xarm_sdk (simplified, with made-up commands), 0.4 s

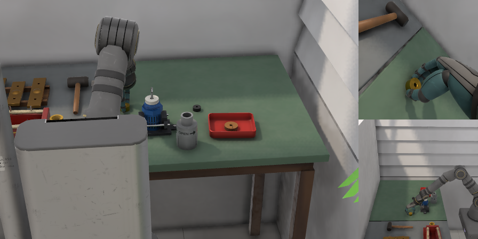R 581 -54 14, 0 0 -100, 99 -11 0, 22, tips 13 19 104, 20 53 105, 5 54 105. Base. Camera -970 -88 935, 84 -7 -53, -9 -100 -1
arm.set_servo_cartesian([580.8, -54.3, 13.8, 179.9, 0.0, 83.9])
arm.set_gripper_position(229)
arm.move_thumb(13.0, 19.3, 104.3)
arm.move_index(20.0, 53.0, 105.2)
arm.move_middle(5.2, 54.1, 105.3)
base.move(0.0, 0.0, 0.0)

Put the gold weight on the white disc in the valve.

arm.set_servo_cartesian([574.9, -59.3, 69.5, 180.0, 0.1, 80.7])
arm.set_gripper_position(71)
arm.move_thumb(14.1, 33.4, 101.3)
arm.move_index(19.0, 46.0, 103.2)
arm.move_middle(5.1, 47.1, 102.2)
base.move(-0.1, 0.0, 0.0)
